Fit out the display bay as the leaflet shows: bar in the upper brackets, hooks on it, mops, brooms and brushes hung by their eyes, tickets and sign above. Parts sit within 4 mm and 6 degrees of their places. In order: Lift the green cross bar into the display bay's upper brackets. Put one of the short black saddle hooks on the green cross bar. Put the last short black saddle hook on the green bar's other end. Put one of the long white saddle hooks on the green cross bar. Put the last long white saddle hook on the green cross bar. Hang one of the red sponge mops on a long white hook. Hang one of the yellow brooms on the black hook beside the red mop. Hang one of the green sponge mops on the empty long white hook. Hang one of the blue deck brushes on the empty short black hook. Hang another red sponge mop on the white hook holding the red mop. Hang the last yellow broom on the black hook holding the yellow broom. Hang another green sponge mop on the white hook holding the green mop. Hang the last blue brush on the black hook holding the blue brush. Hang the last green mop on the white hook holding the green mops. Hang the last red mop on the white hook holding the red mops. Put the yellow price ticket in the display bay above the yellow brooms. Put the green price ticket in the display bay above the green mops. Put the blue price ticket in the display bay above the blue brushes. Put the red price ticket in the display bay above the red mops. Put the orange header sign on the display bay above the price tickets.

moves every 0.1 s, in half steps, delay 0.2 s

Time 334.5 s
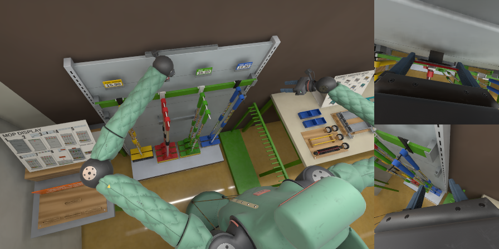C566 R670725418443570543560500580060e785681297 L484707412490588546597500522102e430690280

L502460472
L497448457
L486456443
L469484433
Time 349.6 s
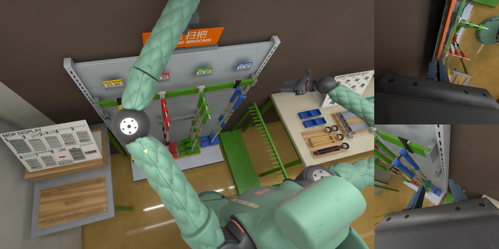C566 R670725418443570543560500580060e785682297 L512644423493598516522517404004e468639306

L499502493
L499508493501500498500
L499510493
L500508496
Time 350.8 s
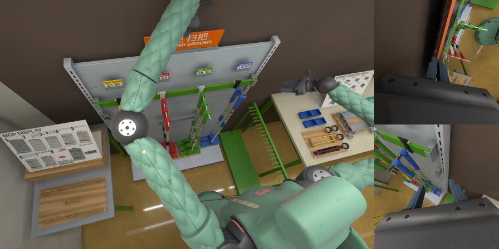C566 R671725418443570543560500580060e785682297 L513647423496598517521517404005e466642306

L491506511516500503500
L492508514520500505500e492506494
L490508513522500505507
L493500510520500505500
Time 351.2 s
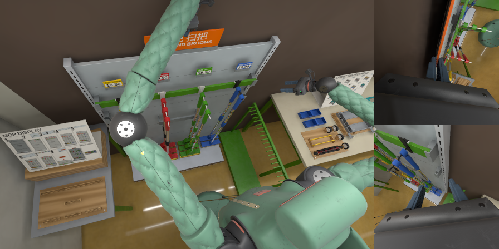C566 R671725418443570543560500580060e785682298 L513647425495597525521525406005e463642304

L497500503514500502500
L499506497
L501508498504500502500
L500510500
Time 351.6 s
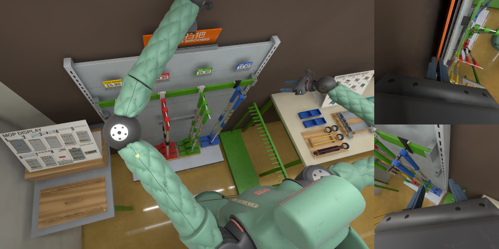C566 R670725418443570543560500580060e785682297 L511649428493593536521536409005e460644302

hold
L496502498
hold
hold
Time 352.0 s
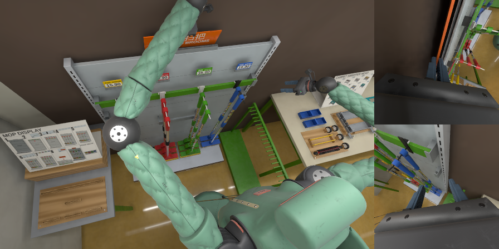C566 R671725418443570543560500580060e785682297 L512651428492593536520537409005e460644302

hold
hold
hold
hold
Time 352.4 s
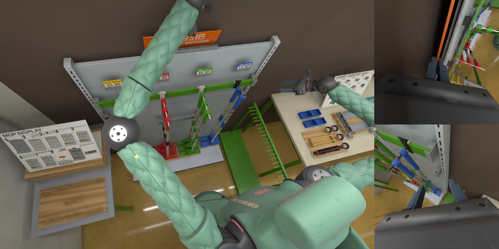C566 R670725418443570543560500580060e785682297 L511651428492593536520537409005e460644302

L501498498
L503498499
hold
L499496497
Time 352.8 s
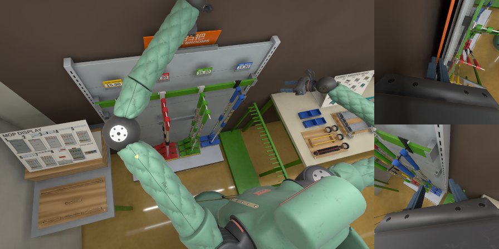C566 R670725418443570543560500580060e785682297 L512652428492593536520537409005e460644302

hold
hold
L499484493498500499490
L500472491496500498500
L500466489494500499500
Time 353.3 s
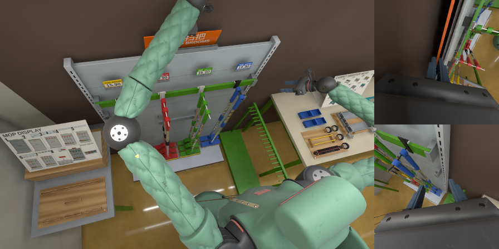C566 R670725418443570543560500580060e785682297 L512651428492593535520536409005e461644303

L500468489492500499500
L501476487490500498500
L500486485487500499500
L499492482487500499500
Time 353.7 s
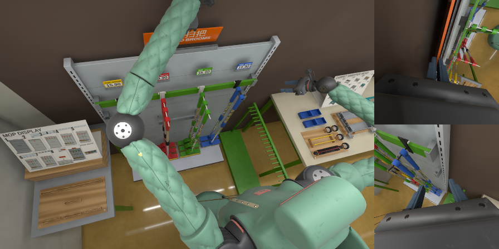C566 R671725418443570543560500580060e785682297 L512646427493595530521531407004e464642304

L499492482487498499500
L498492484489498500500
L500492485489500500500
L499494487492500499500
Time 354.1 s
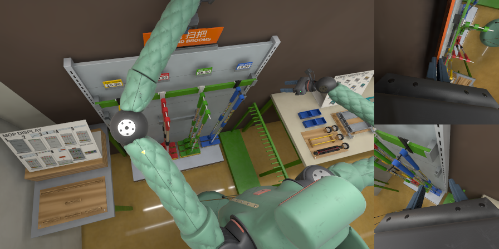C566 R670725418443570543560500580060e785682297 L512644424494598520522521405004e467640306

L500496491
hold
hold
L498496495500500500500
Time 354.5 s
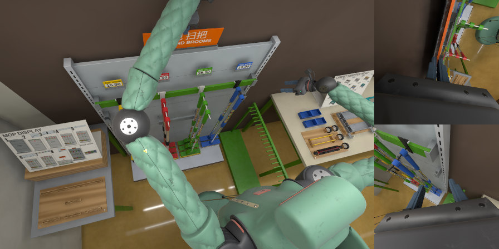C566 R670725418443570543560500580060e785682297 L512644423494598517522517404004e468640307

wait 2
L500500496500500500507
L500504496e514502513
L500508496e512504512
L500506496
L502506496
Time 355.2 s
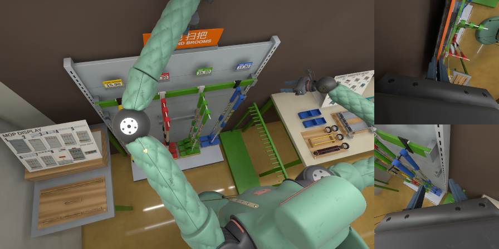C566 R670725418443570543560500580060e785682297 L512645423494599516522517404004e468640307

L505504498
L503504497501500498500
L500504496502502496500
L495502496
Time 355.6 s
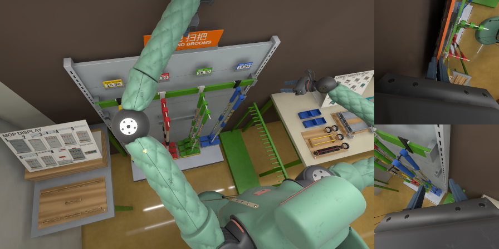C566 R670725418443570543560500580060e785682297 L513647424494599516522517404005e467641307

L496500494501500498500
L498498495501500498500
hold
hold
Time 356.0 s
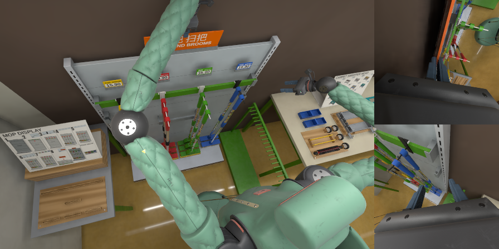C566 R670725418443570543560500580060e785681297 L513648424496599517522517404005e466642306

hold
L497494501506500501500
L496494505512500503500
L494496508518500504507
L493498510522500505500
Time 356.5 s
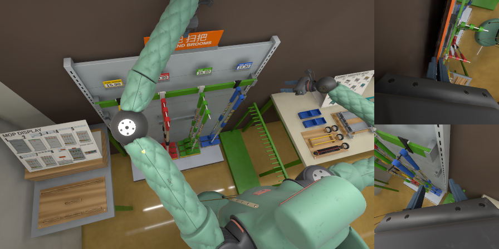C566 R671725418443570543560500580060e785682297 L513648424496598519522519404005e466642306

L492498512524500506507
L493500510522500505507
L497504507514500504507
L497510503506500501500e505506509
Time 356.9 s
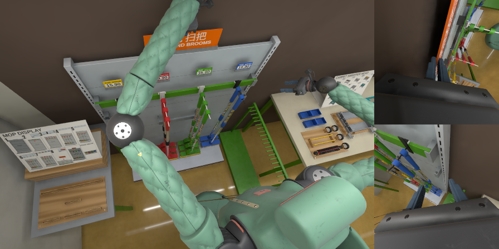C566 R670725418443570543560500580060e785682297 L512648427493594532521533408007e462643303

L497512501504500500507
L496508498
L499504497
hold
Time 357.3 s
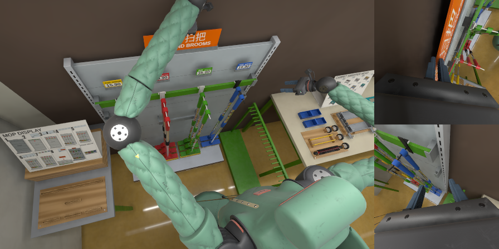C566 R670725418443570543560500580060e785681297 L511650429492593536521537409008e460644303

L499502497
hold
hold
L499502497500500500514
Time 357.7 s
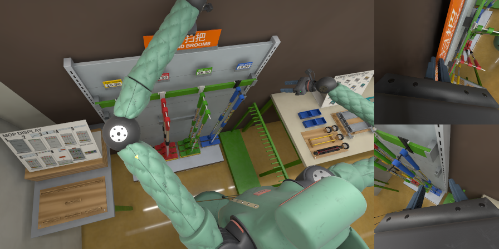C566 R670725418443570543560500580060e785681298 L511651429492593537521538410008e460644302

hold
hold
hold
L500488489
L502476486
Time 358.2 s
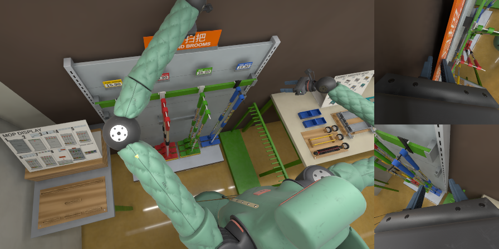C566 R670725418443570543560500580060e785681297 L511652429492593537521538410022e460644302

L503460473500500500540
L504450458500500500540
L500456436500500500540
L494478416500500500540e470494465
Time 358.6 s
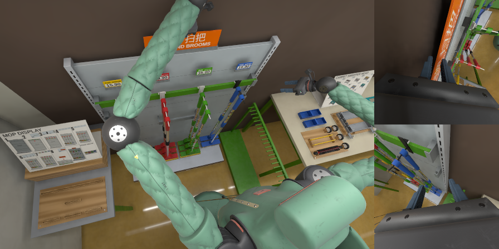C566 R670725418443570543560500580060e785681297 L512646426492593537521538410022e459642300

L490498401e456502452
L487508391e449510447
L487510391e451514447
L490512390e453514444
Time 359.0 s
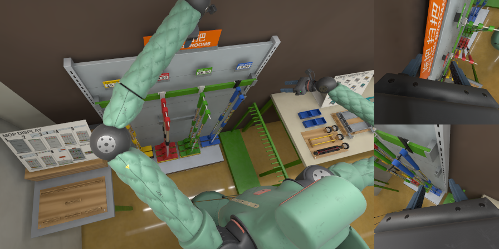C566 R670725418443570543560500580060e785682297 L511643409492592537520538410070e449641288

L492512391
L493512389
L493510394
L490510395e464512442
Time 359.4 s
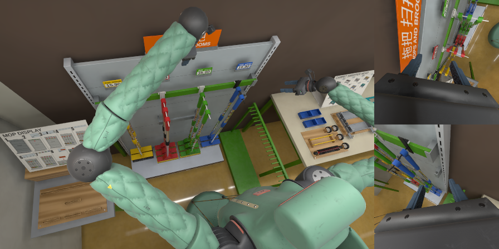C566 R670725418443570543560500580060e785682297 L508646386492592538520538410070e437644273

L492508406e471510447
L493506427e480508462
L496504454
L497500477
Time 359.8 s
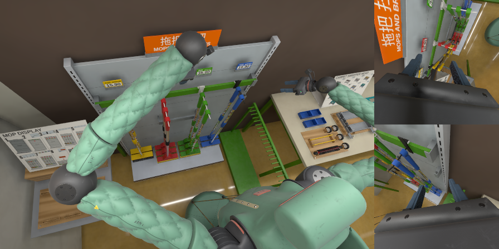C566 R670725418443570543560500580060e785682298 L507648369492592537520538410070e431646263

L499500488
hold
L498498495
hold
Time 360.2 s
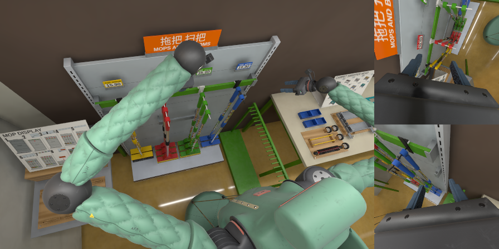C566 R670725418443570543560500580060e785682298 L506649363492593537520538410070e429646259

hold
hold
hold
hold
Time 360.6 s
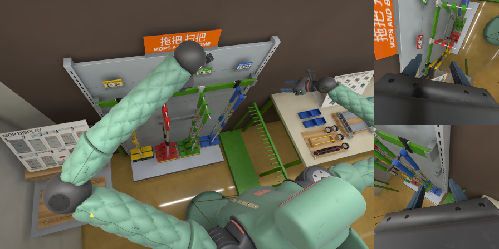C566 R670725418443570543560500580060e785682298 L506649362492593537520538410070e429646259

hold
hold
hold
hold
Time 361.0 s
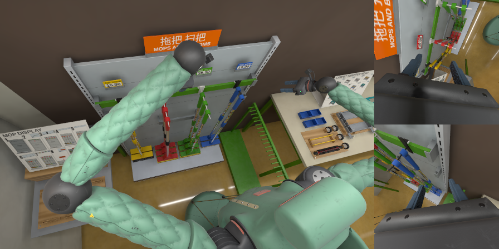C566 R670725418443570543560500580060e785682298 L506649363492593537520538410070e429646259

hold
hold
hold
hold
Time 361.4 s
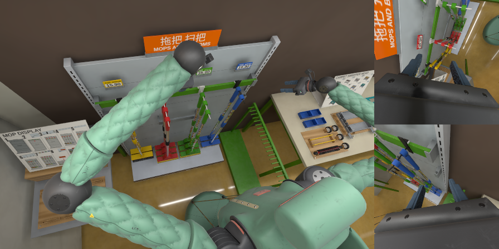C566 R670725418443570543560500580060e785682298 L506649363492593537520538410070e429646259

hold
hold
hold
hold
